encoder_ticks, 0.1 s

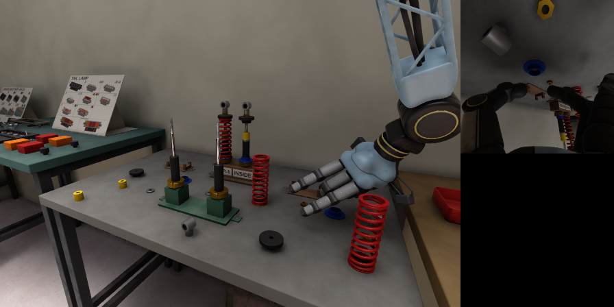R joints 27 55 -11 93 -117 -48 -35, 747 -298 56, 36 40 -84, -67 74 7, 35, tips 0 -30 158, 30 123 158, 0 28 160, -30 125 157. Torso joints 510. Camera 141 -244 343, 89 35 -30, 37 -93 0
2360,2676,1926,3105,718,1506,1649,35,0,-30,158,30,123,158,0,28,160,-30,125,157,510

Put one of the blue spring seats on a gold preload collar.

2361,2675,1928,3107,721,1508,1643,35,0,-30,158,30,125,157,0,28,160,-30,125,157,510
